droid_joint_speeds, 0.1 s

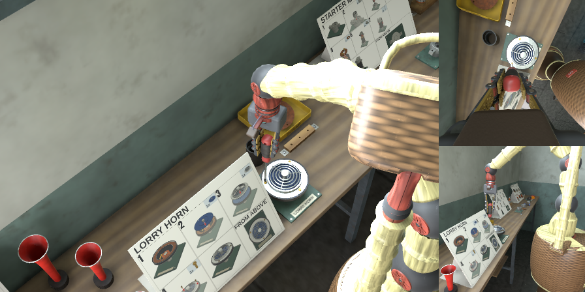R joints -17 5 25 100 2 50 64, 522 162 254, 0 2 -100, -74 -67 -1, 30. Torso joints 260. Base. Camera -312 505 1552, 56 -14 -82, -34 -94 -7

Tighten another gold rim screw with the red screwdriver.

[0.00, 0.02, 0.01, -0.04, 0.00, 0.01, -1.95, 1.00, 0.000, 0.000, 0.000, 0.00]
